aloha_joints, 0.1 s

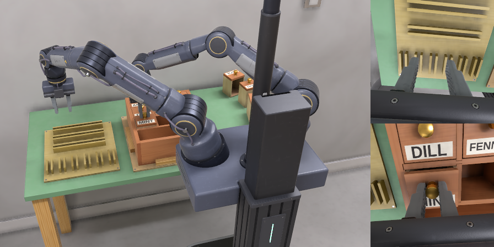R joints -57 79 0 51 -11 67 64, 375 300 148, 0 1 -100, -2 -100 -1, 18. L joints 64 36 34 68 -37 71 -29, 407 607 205, 0 0 -100, -1 -100 0, 40. Torso joints 575. Base. Camera -1039 509 1147, 78 -21 -59, -26 -97 0
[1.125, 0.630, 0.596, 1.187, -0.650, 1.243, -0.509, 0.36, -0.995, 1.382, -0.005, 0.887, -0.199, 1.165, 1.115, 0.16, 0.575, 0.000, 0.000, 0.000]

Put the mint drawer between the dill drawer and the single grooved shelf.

[1.125, 0.630, 0.596, 1.188, -0.650, 1.243, -0.509, 0.36, -0.993, 1.401, -0.009, 0.892, -0.200, 1.143, 1.117, 0.00, 0.575, 0.000, 0.000, 0.000]
